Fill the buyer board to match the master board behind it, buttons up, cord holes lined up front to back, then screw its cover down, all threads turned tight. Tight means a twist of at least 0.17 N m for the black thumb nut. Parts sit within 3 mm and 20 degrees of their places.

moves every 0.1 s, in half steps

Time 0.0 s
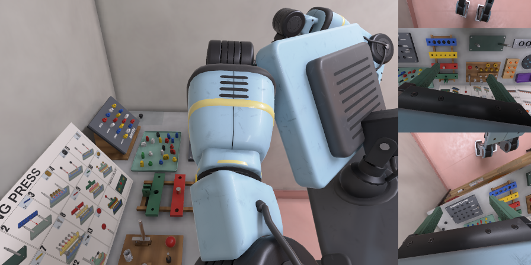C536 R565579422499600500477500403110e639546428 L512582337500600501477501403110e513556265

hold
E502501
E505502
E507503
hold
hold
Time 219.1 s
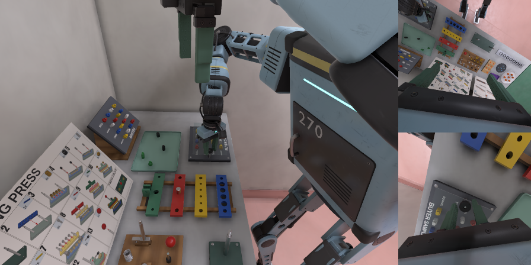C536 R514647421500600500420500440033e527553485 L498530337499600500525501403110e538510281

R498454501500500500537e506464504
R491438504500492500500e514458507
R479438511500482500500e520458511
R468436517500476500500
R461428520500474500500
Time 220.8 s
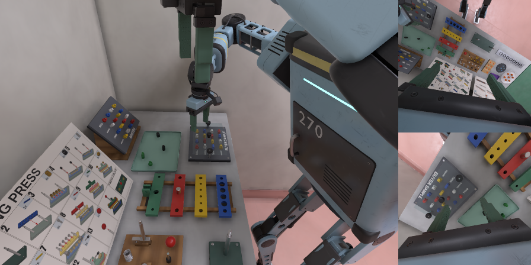C536 R502619426500600500441500419070e537541491 L498530337499600500525501403110e538510281

done
